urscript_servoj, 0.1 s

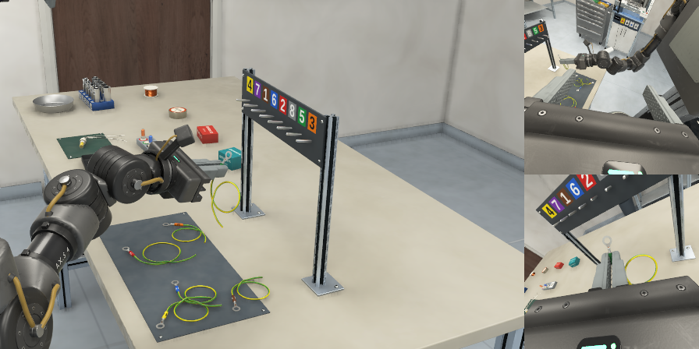R joints 5 8 -37 111 33 -36 -164, 582 -126 214, 97 10 -24, 3 -95 -31, 4. L joints 44 59 -17 128 -63 38 -103, 389 195 469, -8 -94 -34, -100 7 5, 110. Torso joints 872. Camera -66 -967 666, 61 68 -40, 75 -66 3
servoj([0.0957, 0.1422, -0.6399, 1.9320, 0.5766, -0.6286, -2.8630]) # right
rq_move(245) # right
servoj([0.7691, 1.0245, -0.3015, 2.2302, -1.0939, 0.6611, -1.8023]) # left
rq_move(0) # left
set_torso([0.872])

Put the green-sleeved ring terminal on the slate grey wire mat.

servoj([0.0907, 0.1993, -0.6612, 1.9913, 0.4659, -0.7939, -2.8235]) # right
rq_move(255) # right
servoj([0.7693, 1.0248, -0.3018, 2.2294, -1.0944, 0.6613, -1.8032]) # left
